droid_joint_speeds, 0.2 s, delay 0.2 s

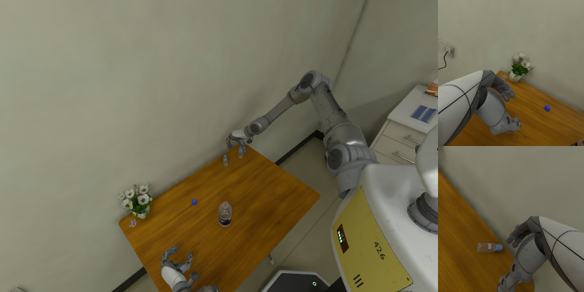R joints 13 103 -74 87 -47 -7 167, 411 -721 121, 3 -4 -100, 89 -46 5, 76, tips 9 -10 133, 26 82 136, 6 82 135, -11 43 71. L joints 31 21 -50 92 47 -30 59, 620 -103 123, -19 -83 -52, -98 22 0, 46, tips 14 -20 134, 25 -81 135, 7 -82 135, -11 -44 71. Torso joints 747. Camera 456 247 1017, 4 -74 -67, -100 -5 0

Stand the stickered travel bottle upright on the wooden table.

[-0.75, -0.50, 1.32, -0.22, -0.04, 0.48, -0.84, 0.35, 0.000, 0.000, 0.000, 0.000, -0.008, -0.002, 0.000, -0.005, -0.003, 0.005, 0.000, 0.000, 0.00, 0.00, 0.00, -0.01, 0.01, 0.00, 0.00, 0.55, 0.000, 0.000, 0.000, 0.000, 0.000, 0.000, 0.000, 0.000, 0.000, 0.000, 0.000, 0.000, 0.000]
